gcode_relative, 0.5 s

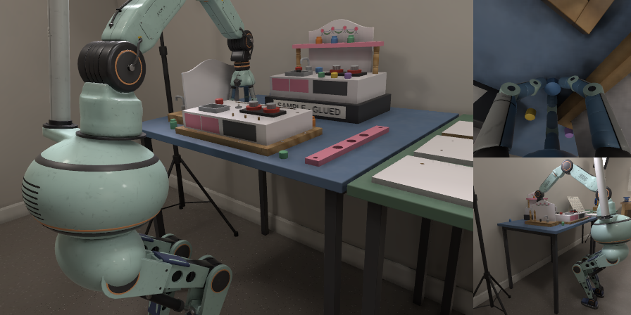R 526 122 778, 0 0 -100, -3 100 0, 24, tips 0 -19 147, 18 11 147, -17 10 147. Base. Camera -453 -860 1060, 65 69 -32, 71 -70 -7

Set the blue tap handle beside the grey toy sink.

G91 G1 X-8.1 Y-9.5 Z22.7 A0.0 B0.0 C2.9 S5.7
M100 (thumb) 0.0 16.3 -9.7
M100 (index) -20.2 -11.5 -14.1
M100 (middle) 18.8 -11.2 -14.2
